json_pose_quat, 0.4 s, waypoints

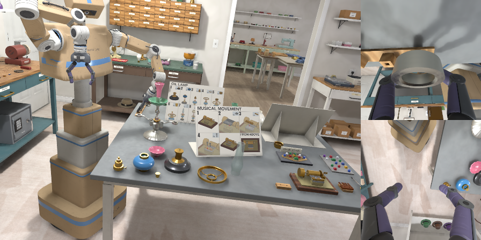R 303 -282 390, 0 0 -100, 86 50 0, 77, tips 0 -47 146, 0 47 147. L 199 370 48, -46 -22 -86, 43 -90 0, 26, tips 0 22 146, 0 -21 147. Base. Camera 1364 -1264 766, -41 84 -36, 87 48 10
{"right": {"position": [0.303, -0.282, 0.390], "rotation": [0.001, -0.498, -0.867, -0.001], "gripper": 0.077, "thumb": [0.000, -0.047, 0.146], "index": [0.000, 0.047, 0.147]}, "left": {"position": [0.199, 0.370, 0.048], "rotation": [0.057, 0.942, 0.210, -0.256], "gripper": 0.026, "thumb": [0.000, 0.022, 0.146], "index": [0.000, -0.021, 0.147]}, "base": [0.000, 0.000, 0.000]}

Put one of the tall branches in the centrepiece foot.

{"right": {"gripper": 0.078}, "left": {"position": [0.199, 0.371, 0.048], "gripper": 0.010, "thumb": [0.000, 0.013, 0.146], "index": [0.000, -0.013, 0.147]}}
